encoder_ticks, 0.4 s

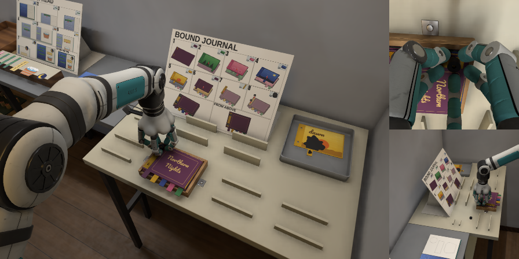R joints -37 48 69 0 63 64, 596 400 52, 0 0 -100, 89 -45 1, 27, tips 0 -22 147, 21 -7 146, 12 18 146, -12 18 146, -20 -7 146. Torso joints 579. Base. Camera 346 -121 703, 41 56 -72, 78 -62 -3
1629,2592,2834,2045,2763,2774,27,0,-22,147,21,-7,146,12,18,146,-12,18,146,-20,-7,146,579,0,0,2048

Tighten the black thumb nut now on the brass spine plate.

1629,2595,2829,2044,2769,2223,27,0,-22,147,21,-7,146,12,17,146,-13,18,146,-20,-7,146,579,0,0,2048
